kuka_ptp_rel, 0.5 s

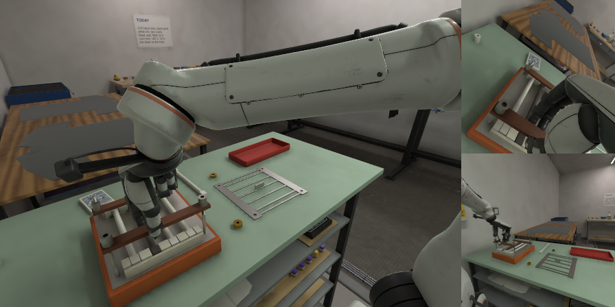R joints -43 -13 113 -48 68 37, 455 269 143, -2 -1 -100, 100 -3 -2, 19, tips 21 46 176, 34 85 178, 9 86 178, -14 61 79, -31 59 72. Torso joints 351. Base. Camera 57 355 468, 73 -53 -42, -60 -80 -2

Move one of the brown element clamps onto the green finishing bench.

PTP_REL {A1 0.25, A2 -0.35, A3 -0.67, A4 0.10, A5 0.93, A6 -1.14}
GRIP(3.6)
